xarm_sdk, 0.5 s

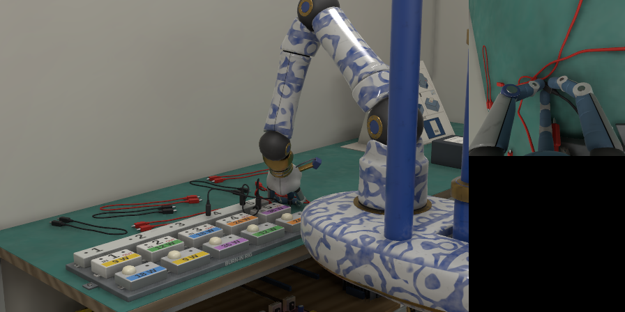R 470 -130 14, 35 -58 -74, -37 64 -68, 11, tips 0 -13 147, 13 3 146, -13 3 146. Base. Camera -800 1243 599, 71 -66 -24, -68 -73 -2
arm.set_servo_cartesian([469.9, -130.0, 14.2, -137.4, 0.6, -149.7])
arm.set_gripper_position(63)
arm.move_thumb(0.0, -12.9, 146.9)
arm.move_index(13.4, 3.1, 145.5)
arm.move_middle(-12.8, 3.3, 145.6)
base.move(0.0, 0.0, 0.0)

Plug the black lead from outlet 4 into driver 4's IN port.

arm.set_servo_cartesian([470.1, -131.3, 11.1, -137.5, 0.5, -149.7])
arm.set_gripper_position(52)
arm.move_thumb(0.0, 7.8, 134.7)
arm.move_index(-12.0, -7.3, 128.9)
arm.move_middle(13.3, -7.7, 127.4)
base.move(0.0, 0.2, 0.0)
